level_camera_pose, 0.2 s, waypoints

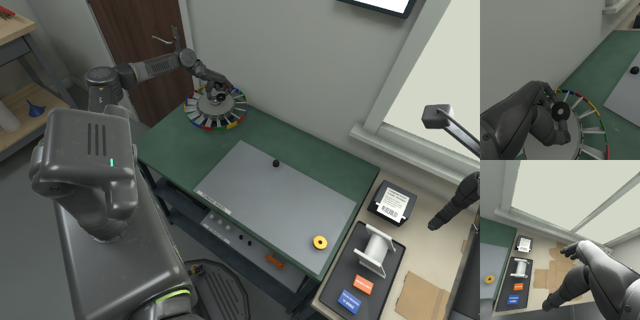R 345 402 202, 0 100 0, 87 0 50, 96, tips 15 -12 123, 21 106 124, 4 106 125, -13 107 122, -28 104 102. L -91 783 902, 13 96 -25, -89 0 -46, 23, tips 16 -21 107, 17 -72 108, 6 -46 63, -10 -43 56, -22 -42 51. Base. Camera 943, -1 80 59, 100 1 0
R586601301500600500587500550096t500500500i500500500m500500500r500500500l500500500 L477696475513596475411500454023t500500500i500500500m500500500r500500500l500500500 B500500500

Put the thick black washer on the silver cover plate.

L471696486513596476411500454007t501494498i500505499r500500501
